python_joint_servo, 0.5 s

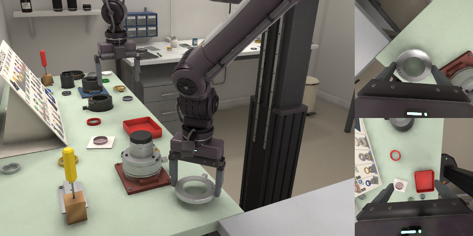R joints 90 48 -119 115 -63 -12 64, 380 -201 174, 0 0 -100, -100 0 0, 110. L joints 69 50 -124 104 -42 -24 3, 320 237 33, 0 0 -100, 70 -71 0, 96. Torso joints 917. Base. Camera 611 774 471, -38 -84 -40, -91 41 1
right.servo_j([1.575, 0.845, -2.085, 2.007, -1.099, -0.212, 1.111])
right.gripper.move(0.110)
left.servo_j([1.204, 0.866, -2.170, 1.807, -0.741, -0.417, 0.044])
left.gripper.move(0.096)
torso.move(0.917)
base.move(0.000, 0.000, 0.000)

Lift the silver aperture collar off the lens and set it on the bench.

right.servo_j([1.575, 0.844, -2.085, 2.005, -1.099, -0.211, 1.111])
left.servo_j([1.160, 0.832, -2.172, 1.742, -0.696, -0.410, 0.020])
left.gripper.move(0.110)
